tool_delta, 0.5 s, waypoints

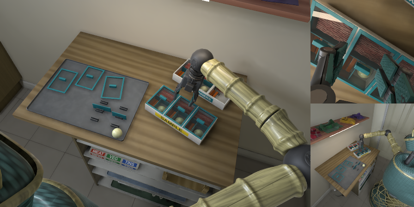R 178 852 642, -14 99 -3, 91 12 -40, 63. Base. Camera 954, 4 82 58, 100 -5 0

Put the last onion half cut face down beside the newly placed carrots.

R365367527489485465500 B500500500
